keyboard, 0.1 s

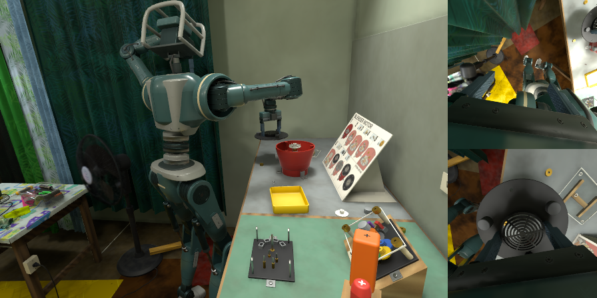R 229 375 1400, 0 100 -1, 95 0 31, 85. L -214 18 1500, 0 100 0, 69 0 -73, 110. Base. Camera 541, -2 30 95, 100 8 0

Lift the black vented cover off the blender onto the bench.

R> a5 f17 w12 x6
